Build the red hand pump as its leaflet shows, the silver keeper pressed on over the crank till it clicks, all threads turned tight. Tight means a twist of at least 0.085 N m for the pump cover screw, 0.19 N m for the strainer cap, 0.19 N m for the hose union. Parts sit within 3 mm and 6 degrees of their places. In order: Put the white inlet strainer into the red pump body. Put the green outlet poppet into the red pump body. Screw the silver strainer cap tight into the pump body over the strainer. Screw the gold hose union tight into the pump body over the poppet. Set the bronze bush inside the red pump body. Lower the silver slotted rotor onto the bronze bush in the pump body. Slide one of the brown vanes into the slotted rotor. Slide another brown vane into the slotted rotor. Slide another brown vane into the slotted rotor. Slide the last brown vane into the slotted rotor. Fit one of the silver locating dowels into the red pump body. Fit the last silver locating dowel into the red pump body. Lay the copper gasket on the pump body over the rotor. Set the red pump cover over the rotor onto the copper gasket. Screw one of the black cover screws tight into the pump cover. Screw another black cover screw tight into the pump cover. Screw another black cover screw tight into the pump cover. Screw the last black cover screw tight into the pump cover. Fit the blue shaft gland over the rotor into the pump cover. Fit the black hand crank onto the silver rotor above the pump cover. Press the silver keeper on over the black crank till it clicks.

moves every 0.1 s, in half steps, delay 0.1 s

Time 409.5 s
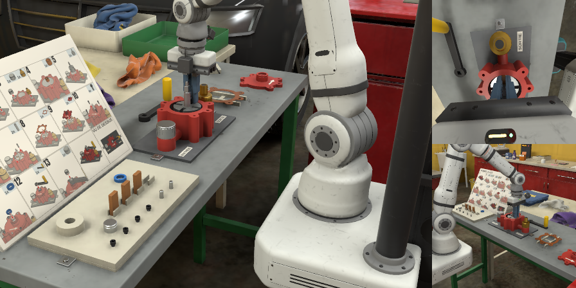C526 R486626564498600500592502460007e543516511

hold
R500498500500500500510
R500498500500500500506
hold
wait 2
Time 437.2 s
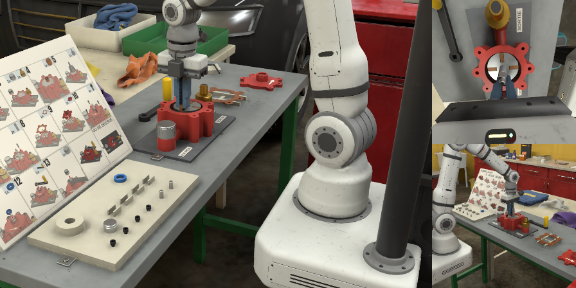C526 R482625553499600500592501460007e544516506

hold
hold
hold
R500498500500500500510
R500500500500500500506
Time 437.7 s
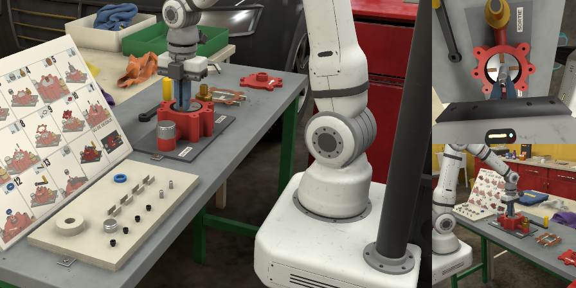C526 R481626553499600500592501460007e543516507

hold
hold
hold
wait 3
R500476496500500500507
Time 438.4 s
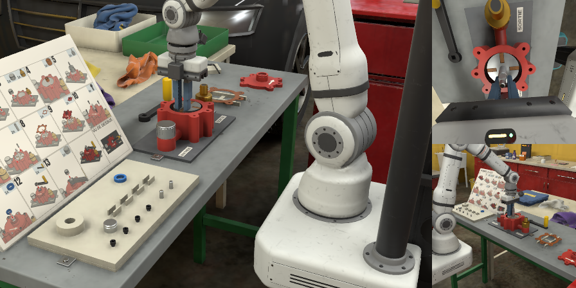C526 R481626553499600500592501460013e543516507

R500454486
R499448457
R498460428
R496482401
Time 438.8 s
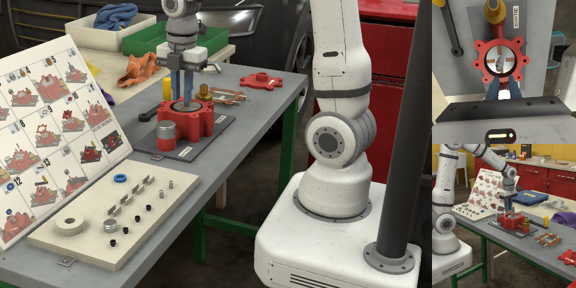C526 R481618547499600500592501460020e547514503

R496500385
R497516376
R497524373500502500500
R497530376
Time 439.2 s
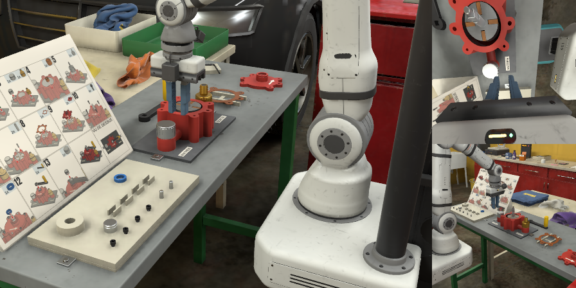C526 R481618524499600500592501460020e555513495

R496532377
R497534380
R497534383
R497534395
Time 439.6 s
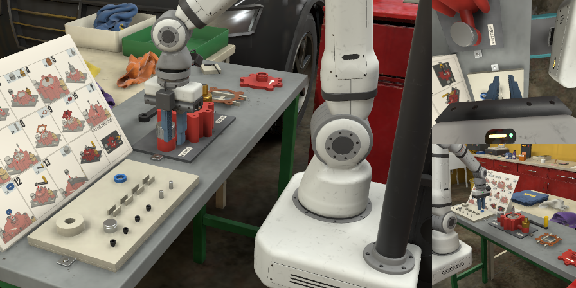C526 R480625500499600501591501459020e556513492

R497532411
R497530437
R498526461
R500518481
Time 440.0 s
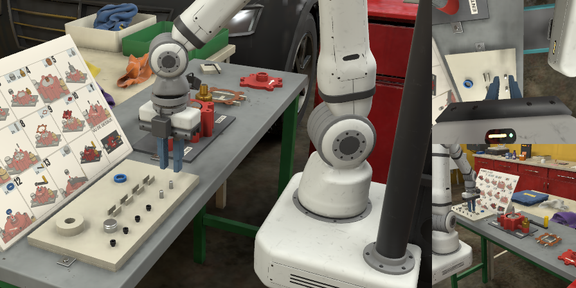C526 R479631484499600501591501459020e551513490

R500508493497502501500
hold
hold
hold
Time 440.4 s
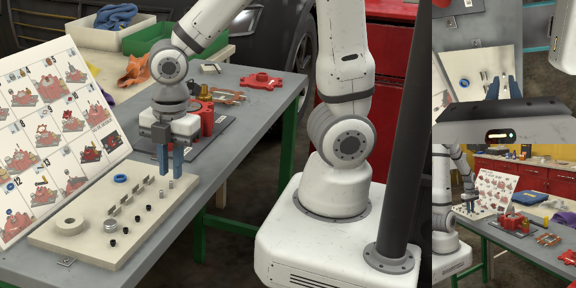C526 R479633482499600499591501458020e549513490

R500512500
R500526500
R500532500
R500526500
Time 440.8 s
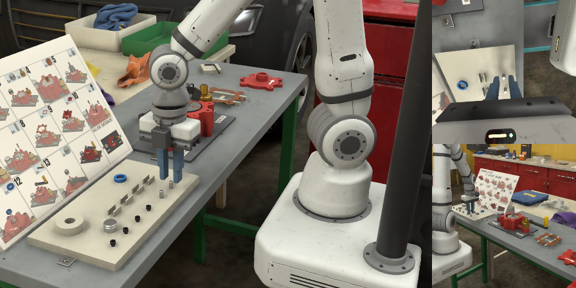C526 R479636482499600499591501458020e548514489

R500514500
hold
hold
hold
R500500500500498500480
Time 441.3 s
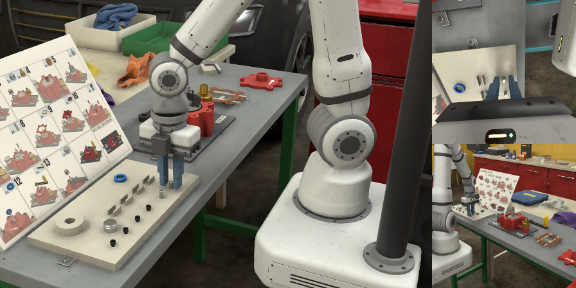C526 R479639482499600499591501458020e545514489

hold
R500500500500500500500
hold
hold
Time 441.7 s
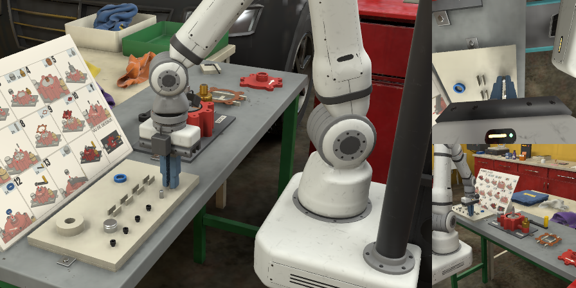C526 R479639482499600499591501459007e545514489

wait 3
R500478500
R500454504
R497432520
R495426542
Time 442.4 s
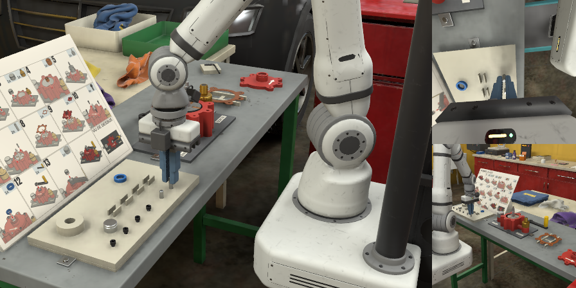C526 R479634482499600499591501459007e548514490

R491432575
R488446603
R485460623
R484470629
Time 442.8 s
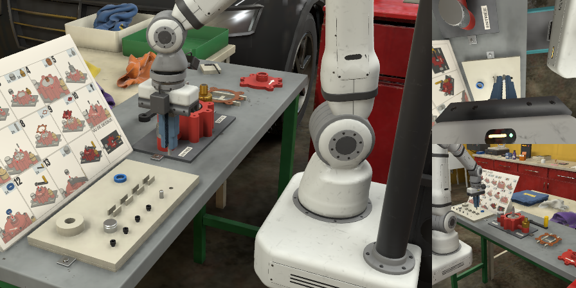C526 R478621496498600499591501459007e556513492

R485478630
R484482631
R483486633
R483488633
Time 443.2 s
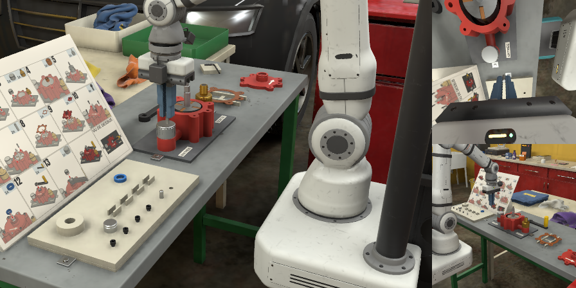C526 R475616522499600499591501459007e552513495

R484494631
R486500628503500499500
R488510615
R489520597
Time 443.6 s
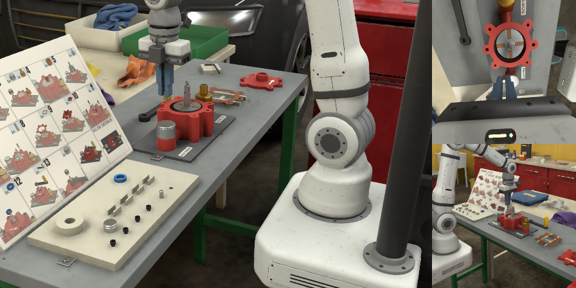C526 R472614548499600499591501459007e543515504

R492530566
R495532539
R498522515
hold
